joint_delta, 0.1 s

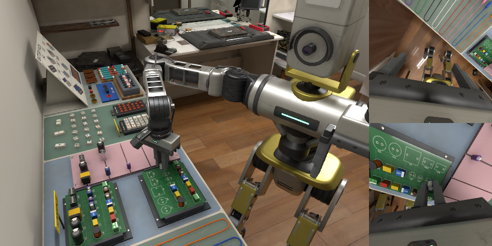R joints 93 77 -90 129 -88 92 42, 330 -294 58, 0 0 -100, 17 -99 0, 14. L joints 154 37 -120 96 139 -100 49, 361 180 327, 0 0 -100, 0 -100 0, 110. Torso joints 330. Base. Camera 742 162 639, -62 -54 -57, -66 75 0

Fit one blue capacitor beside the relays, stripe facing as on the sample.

R520450475494505490293486 L500500501500500499500500 B500500500
